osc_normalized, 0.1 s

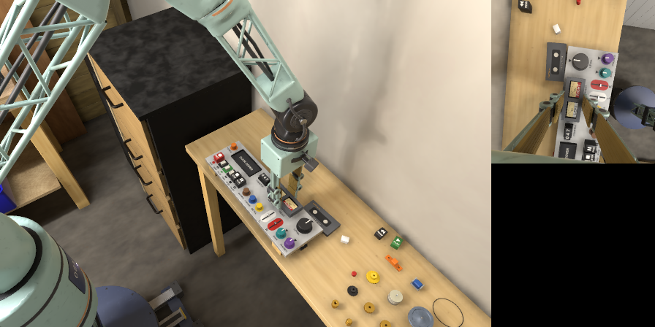R 735 -182 68, 0 -2 -100, -100 -3 0, 45. Base. Camera 331 -625 947, 33 54 -78, 84 -55 -2

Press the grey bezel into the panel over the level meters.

[0.000, 0.000, -0.018, 0.000, 0.000, 0.000, 0.58, 0.000, 0.000, 0.000]
